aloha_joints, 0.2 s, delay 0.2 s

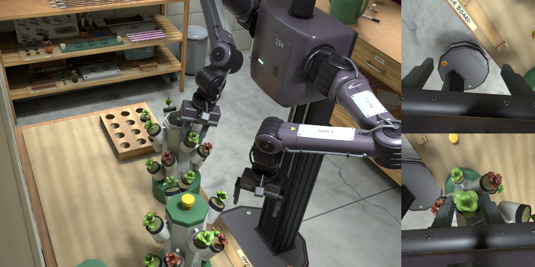R joints 127 -10 -117 92 -61 25 -58, 443 89 318, 18 -7 -98, 92 -35 19, 43. L joints 98 79 -115 130 -75 -10 3, 324 305 188, 0 0 -100, 69 -72 0, 110. Torso joints 844. Base. Camera 926 983 1138, -39 -68 -62, -89 44 8
[1.705, 1.381, -2.008, 2.272, -1.315, -0.179, 0.058, 1.00, 2.208, -0.177, -2.043, 1.608, -1.066, 0.443, -1.006, 0.39, 0.844, 0.000, 0.000, 0.000]

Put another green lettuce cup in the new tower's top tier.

[1.705, 1.381, -2.008, 2.272, -1.315, -0.179, 0.058, 1.00, 2.209, -0.178, -2.043, 1.608, -1.066, 0.444, -1.006, 0.50, 0.844, 0.000, 0.000, 0.000]
